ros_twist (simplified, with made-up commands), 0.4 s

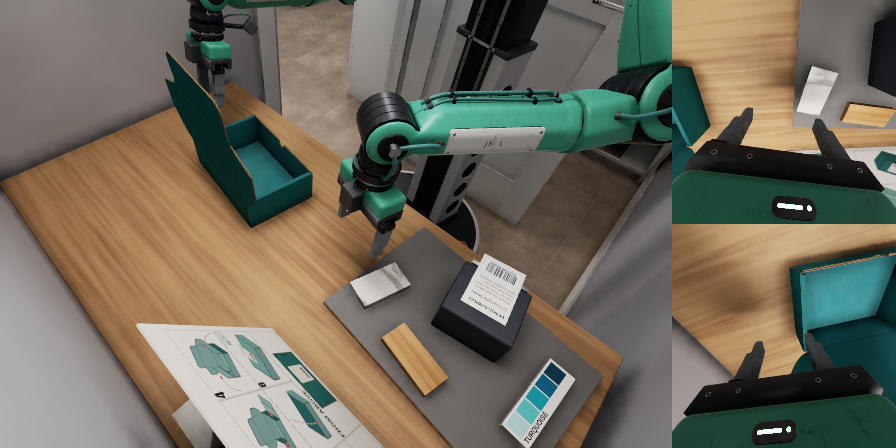R 615 -186 131, 20 14 -97, -7 99 13, 60. L 561 293 125, 7 0 -100, 7 100 0, 89. Base. Camera 849 575 642, -40 -48 -78, -81 58 6

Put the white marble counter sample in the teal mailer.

right_twist: {linear: {x: 0.000, y: 0.000, z: 0.000}, angular: {x: 0.00, y: 0.00, z: 0.00}}
right_gripper: {position: 0.060}
left_twist: {linear: {x: -0.026, y: 0.142, z: -0.008}, angular: {x: 0.01, y: 0.16, z: -0.12}}
left_gripper: {position: 0.089}
cmd_vel: {linear: {x: 0.000, y: 0.000}, angular: {z: 0.000}}
